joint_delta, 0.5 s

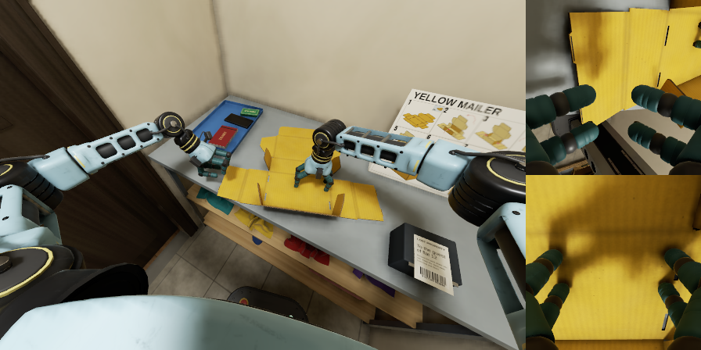R joints 90 17 -108 72 -84 72 -39, 532 -67 836, 0 0 -100, 7 -100 0, 91, tips 19 -53 131, 19 54 131, -19 53 131, -19 -53 131. L joints 57 69 -66 99 -71 68 -66, 468 240 883, 4 -57 -82, 6 -82 58, 26, tips 19 21 109, 19 -21 109, -19 -20 109, -19 21 109. Torso joints 666. Base. Head 14 52. Camera 124 19 1360, 60 14 -79, 23 -97 0

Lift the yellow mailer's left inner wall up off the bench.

R493496497492499497497499t500499500i500498501m500499500r500500500 L469483487475487467473501t500500500i500500500m500500500r500500501 B500500500
